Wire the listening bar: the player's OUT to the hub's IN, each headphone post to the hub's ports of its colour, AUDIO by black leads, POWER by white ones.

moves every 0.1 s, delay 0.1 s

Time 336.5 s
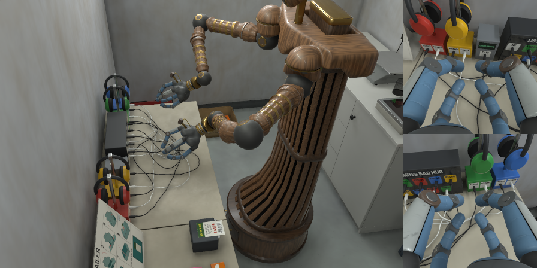C540 R444796681413550499535561571035t500472679i527500679m500527679r473500679e503720777 L459796572417550476447438558036t500528679i527500679m500472679r473500678e543712501

hold
L502499500
L503498500
R501500501
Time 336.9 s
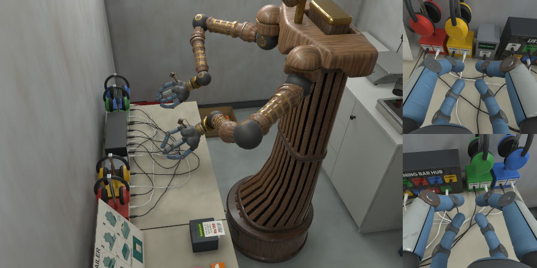C540 R444796681413550499535561571035t500472679i527500679m500527679r473500679e503720777 L459796572417550476446438558036t500528679i527500679m500472679r473500678e543712501

L501499501
hold
R501499500
R499500503t500504500i496500500m500497500r504500500 L500500505t500496500i496500500m500504500r502500501
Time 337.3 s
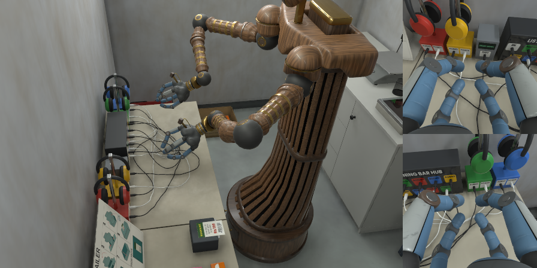C540 R444796681413550499535561571035t500472679i527500679m500527679r473500679e503720777 L460796572417550476446438558036t500528679i527500679m500472679r473500678e543712501

R492505513500499499500t500505500i495500500m500496500r505500500 L494501523500501501500t500494500i494500500m500505500r504500501e480513514
R484511524500498498500t500505500i495500500m500496500r505500500 L488503542m500505500r505500500e466520527
R480514529500498498500t500501499i498500499m500499499r502500499 L486504552499502501500t500498499i497500499m500503499r503500499e460523536
R480515530500498498500t500504498i493500497m500494498r506500497 L486504553499502502500t500495498i493500497m500507497r508500497
